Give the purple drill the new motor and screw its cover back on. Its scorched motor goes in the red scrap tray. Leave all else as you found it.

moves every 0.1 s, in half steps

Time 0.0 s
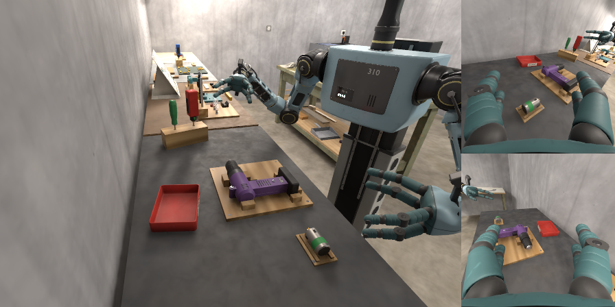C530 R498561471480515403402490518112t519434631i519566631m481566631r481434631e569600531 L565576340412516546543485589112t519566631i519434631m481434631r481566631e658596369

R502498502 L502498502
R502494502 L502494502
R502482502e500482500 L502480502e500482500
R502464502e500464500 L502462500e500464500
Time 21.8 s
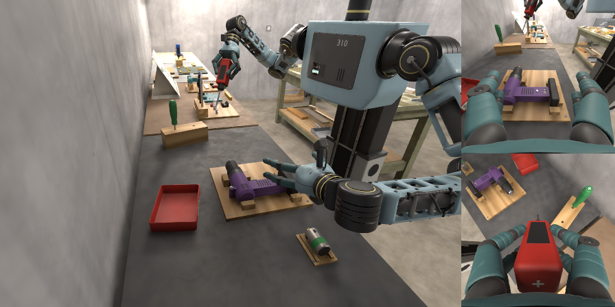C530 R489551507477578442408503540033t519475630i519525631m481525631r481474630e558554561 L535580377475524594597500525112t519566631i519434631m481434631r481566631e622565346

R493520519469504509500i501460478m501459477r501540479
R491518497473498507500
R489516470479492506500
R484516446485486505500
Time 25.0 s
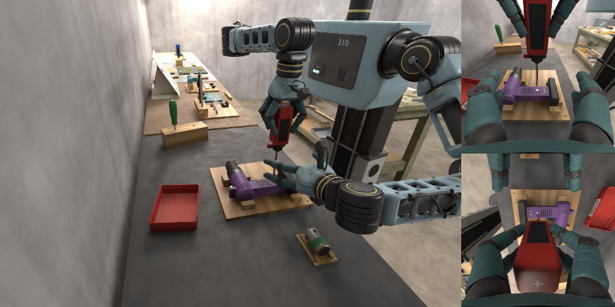C530 R529563397498600502404499473033t519475630i519525631m481525631r481474630e500517466 L535580377475524594597500525112t519566631i519434631m481434631r481566631e622564346

hold
R504496501
hold
hold
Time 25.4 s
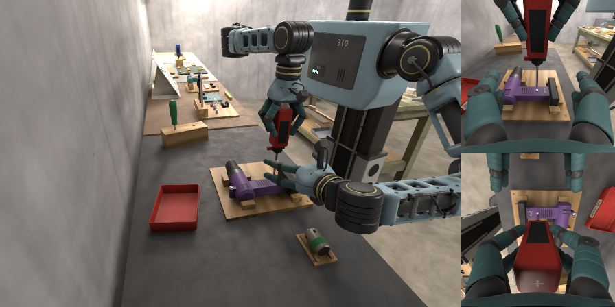C530 R529564397499600501404499473033t519475630i519525631m481525631r481474630e499517467 L535580376475524594597500525112t519566631i519434631m481434631r481566631e622564346

Ri501460478m501459477r501540479
Ri501460478m501459477r501540479
Ri501460478m501459477r501540479
Ri501460478m501459477r501540479
Ri501460478m501459477r501540479
Ri501460478m501459477r501540479
Ri501460478m501459477r501540479
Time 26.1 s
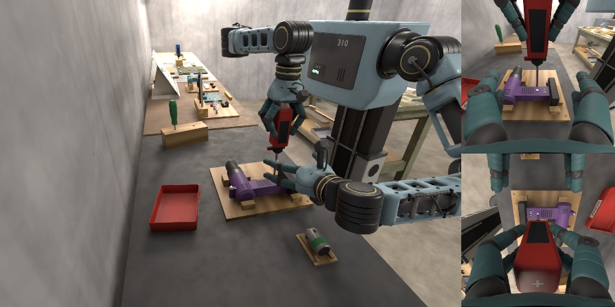C530 R529564397499600501404499473033t519475630i519525631m481525631r481474630e499517467 L535580376475524594597500525112t519566631i519434631m481434631r481566631e622564346

Ri501460478m501459477r501540479 L502500510
Ri501460478m501459477r501540479 L503508542
Ri501460478m501459477r501540479 L504516581500502498500
Ri502460478m501459477r502540479 L502514605
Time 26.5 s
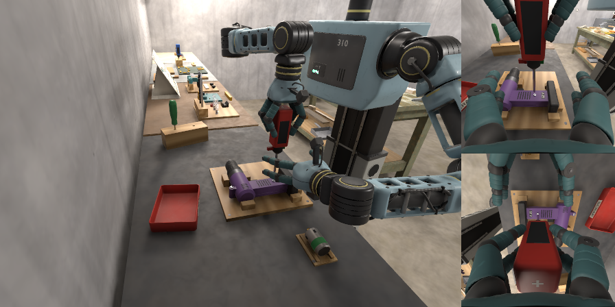C530 R529564397499600501404499473033t519475630i519525631m481525631r481474630e499517467 L535582385476524594597500525112t519566631i519434631m481434631r481566631e623566348

Ri502460478m502459477r502540479 L500508604
Ri502460478m502459477r502540479 L505502574
Ri502460478m502459477r502540479 L515500540
Ri502460478m502459477r502540479 L524500518
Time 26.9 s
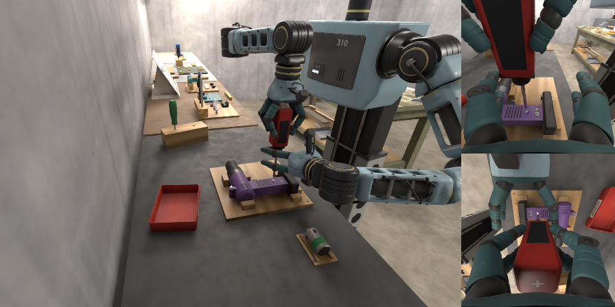C530 R529564397499600501404499473033t519475630i519525631m481525631r481474630e499517467 L536582397476524594597500525112t519566631i519433631m481434631r481566631e625568351

Ri502460478m502459477r502540479 L526498510
Ri502460478m502459477r502540479 L519498507
Rt499524492i502460478m502459477r502540479 L511498504i500505502
Ri502460478m502459477r502540479 L492500489
